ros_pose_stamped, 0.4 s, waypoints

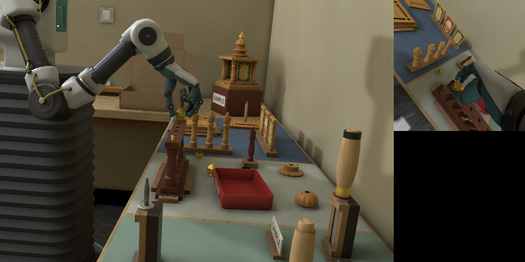R 499 -251 933, 0 1 -100, 92 38 0, 30, tips 15 24 124, 24 70 125, 6 69 125, -10 41 61, -22 40 55. Base. Camera 568 -1233 1117, -2 97 -23, 100 4 7
pose: {position: {x: 0.4985, y: -0.2514, z: 0.9335}, orientation: {x: -0.556, y: -0.831, z: -0.003, w: 0.002}}
gripper: {position: 0.0304}
thumb: {thumb_x: 0.0147, thumb_y: 0.0241, thumb_z: 0.1244}
index: {index_x: 0.0241, index_y: 0.0698, index_z: 0.1255}
middle: {middle_x: 0.0064, middle_y: 0.0693, middle_z: 0.1249}
ring: {ring_x: -0.0098, ring_y: 0.0409, ring_z: 0.0612}
little: {little_x: -0.0220, little_y: 0.0399, little_z: 0.0548}
base: {forward: 0.0000, left: 0.0000, turn_left: 0.000}

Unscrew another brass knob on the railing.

pose: {position: {x: 0.4991, y: -0.2505, z: 0.9327}, orientation: {x: -0.825, y: -0.565, z: -0.001, w: 0.002}}
gripper: {position: 0.0237}
thumb: {thumb_x: 0.0147, thumb_y: 0.0290, thumb_z: 0.1244}
index: {index_x: 0.0235, index_y: 0.0648, index_z: 0.1255}
middle: {middle_x: 0.0065, middle_y: 0.0640, middle_z: 0.1256}
ring: {ring_x: -0.0098, ring_y: 0.0399, ring_z: 0.0662}
little: {little_x: -0.0210, little_y: 0.0388, little_z: 0.0599}
base: {forward: -0.0002, left: -0.0005, turn_left: 0.000}
